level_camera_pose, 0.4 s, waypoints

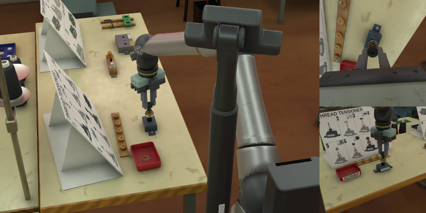R -54 1042 1504, 0 100 0, 80 0 59, 24. Camera 1143, -1 57 82, 100 2 0
R487760626500600500580500559024

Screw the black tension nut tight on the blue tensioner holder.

R487760626500600500596500529000
